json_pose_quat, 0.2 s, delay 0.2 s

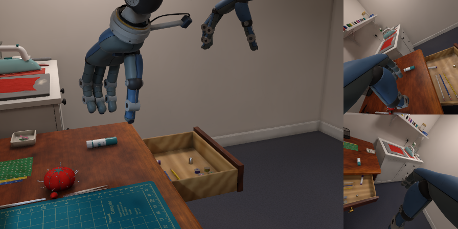R 661 -264 393, 0 0 -100, 100 0 0, 154, tips 26 -17 196, 37 167 199, 7 168 200, -22 168 194. L 785 290 291, 5 7 -100, -91 41 -1, 79, tips 27 -21 198, 37 -124 200, 7 -128 200, -22 -128 194. Camera 281 980 551, 43 -85 -32, -90 -44 -3
{"right": {"position": [0.661, -0.264, 0.393], "rotation": [0.002, 0.707, 0.707, -0.001], "gripper": 0.154, "thumb": [0.026, -0.017, 0.196], "index": [0.037, 0.167, 0.199], "middle": [0.007, 0.168, 0.200], "ring": [-0.022, 0.168, 0.194]}, "left": {"position": [0.785, 0.290, 0.291], "rotation": [0.038, -0.542, 0.840, 0.016], "gripper": 0.079, "thumb": [0.027, -0.021, 0.198], "index": [0.037, -0.124, 0.200], "middle": [0.007, -0.128, 0.200], "ring": [-0.022, -0.128, 0.194]}}

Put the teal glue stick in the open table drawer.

{"right": {"position": [0.662, -0.264, 0.393], "rotation": [0.000, 0.707, 0.707, -0.001]}, "left": {"position": [0.866, 0.229, 0.256], "rotation": [0.072, -0.426, 0.902, 0.005], "gripper": 0.064, "thumb": [0.027, -0.030, 0.198], "index": [0.037, -0.117, 0.200], "middle": [0.007, -0.119, 0.200], "ring": [-0.022, -0.120, 0.194]}}
